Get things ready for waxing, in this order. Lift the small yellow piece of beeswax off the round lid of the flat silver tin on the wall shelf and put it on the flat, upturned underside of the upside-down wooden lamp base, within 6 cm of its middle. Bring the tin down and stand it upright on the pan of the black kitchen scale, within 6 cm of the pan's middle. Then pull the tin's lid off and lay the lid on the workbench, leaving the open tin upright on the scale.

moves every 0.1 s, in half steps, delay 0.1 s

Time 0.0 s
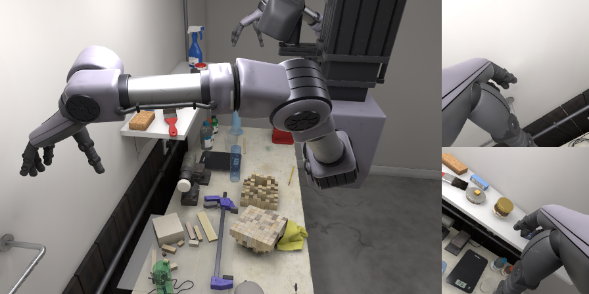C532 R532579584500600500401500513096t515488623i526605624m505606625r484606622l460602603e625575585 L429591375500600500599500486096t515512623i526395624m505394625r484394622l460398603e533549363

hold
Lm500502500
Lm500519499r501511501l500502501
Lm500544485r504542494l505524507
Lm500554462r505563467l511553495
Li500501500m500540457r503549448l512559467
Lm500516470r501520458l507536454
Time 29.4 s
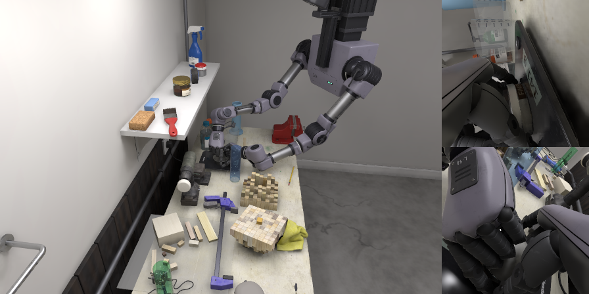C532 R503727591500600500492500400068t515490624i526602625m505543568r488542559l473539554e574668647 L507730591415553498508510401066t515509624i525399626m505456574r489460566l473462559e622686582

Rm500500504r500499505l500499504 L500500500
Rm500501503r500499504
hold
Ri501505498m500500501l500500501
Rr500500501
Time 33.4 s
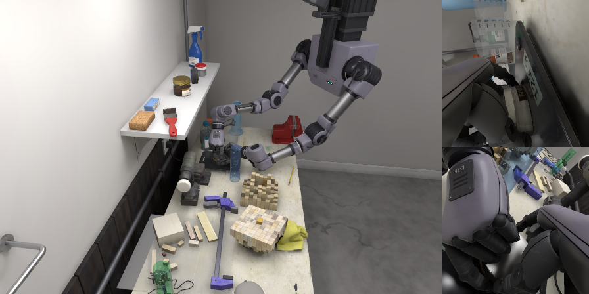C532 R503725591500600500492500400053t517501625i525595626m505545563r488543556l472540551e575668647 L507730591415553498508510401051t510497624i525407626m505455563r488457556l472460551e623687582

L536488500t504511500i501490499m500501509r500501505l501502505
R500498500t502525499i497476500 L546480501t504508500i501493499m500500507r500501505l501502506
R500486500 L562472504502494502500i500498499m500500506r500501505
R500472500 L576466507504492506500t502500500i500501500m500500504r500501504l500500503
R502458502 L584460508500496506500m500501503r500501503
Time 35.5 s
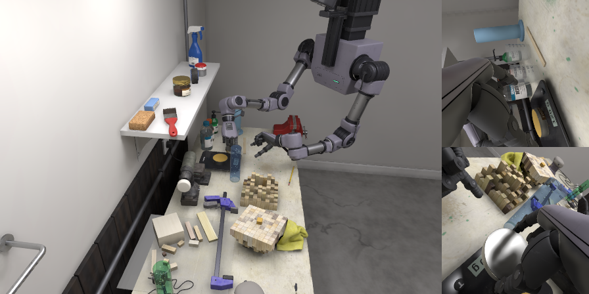C532 R527712588500600500517500402053t515501624i525595626m505545563r488543556l472540551e591670650 L555713588416553488520509402066t515508624i525399626m505457574r489460566l473462559e673697601

B445480561
L498500500 B448481558
R500500502 B458485548
B469489536
B482494521
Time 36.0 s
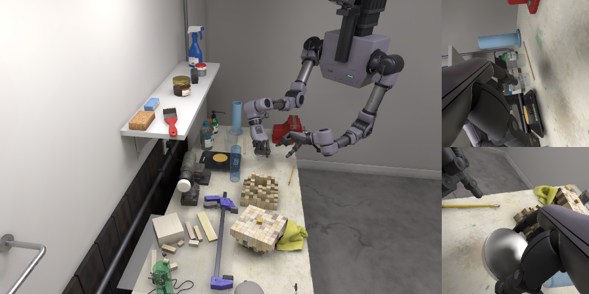C532 R561712583500600500537500407053t515501624i525595626m505545563r488543556l472540551e610670656 L588713589420553471539510409066t515508624i525399626m505457574r489460566l473462559e700697624

hold
hold
hold
hold
hold
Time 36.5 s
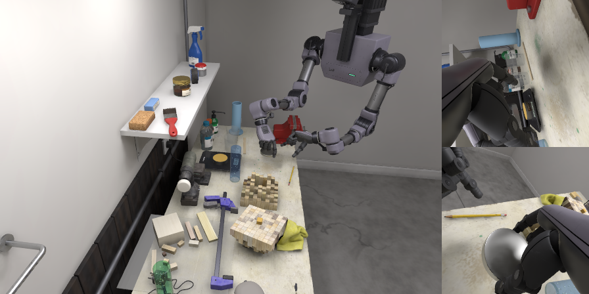C532 R564712582500600500539500408053t515501624i525595626m505545563r488543556l472540551e611670656 L591713589421553469542509410066t515508624i525399626m505457574r489460566l473462559e701697625

hold
R491510515
R480522535500502500500
R470532554
R468536560
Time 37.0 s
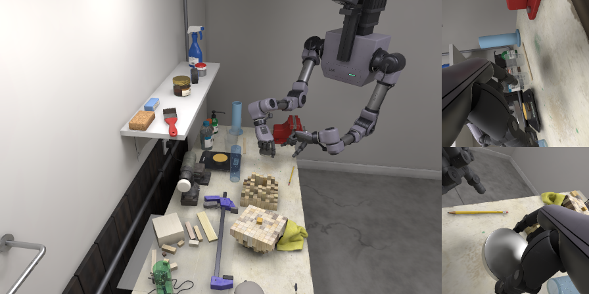C532 R561715587500600500538500408053t515501624i525595626m505545563r488543556l472540551e609674661 L591713589421553469542509410066t515508624i525399626m505457574r489460566l473462559e701697625

R472540552
R481544541
R491546521500502500500
R496548506
R498544500
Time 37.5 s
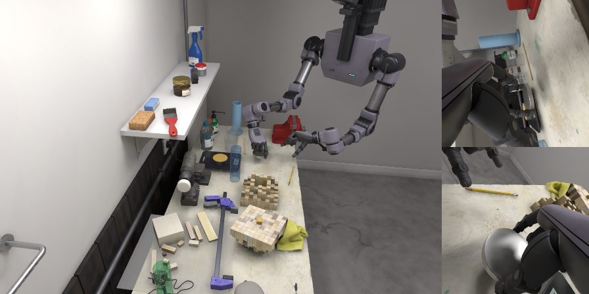C532 R556726597500600500538500407053t515501624i525595626m505545563r488543556l472540551e607678668 L592713589421553469542509410066t515508624i525399626m505457574r489460566l473462559e701697625

R500534500
R500526502
R500522500
R500516500
R500512500
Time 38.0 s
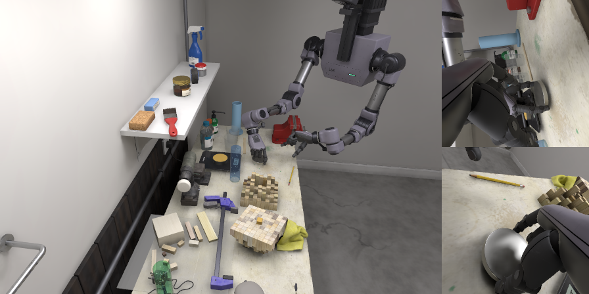C532 R556735597500600500538500407053t515501624i525595626m505545563r488543556l472540551e606677668 L592713589421553469542509410066t515508624i525399626m505457574r489460566l473462559e701697625

R500508500
hold
hold
R502504502t501518500i498483501
R502502502t500506501i499494501
Rt500499500i500501500
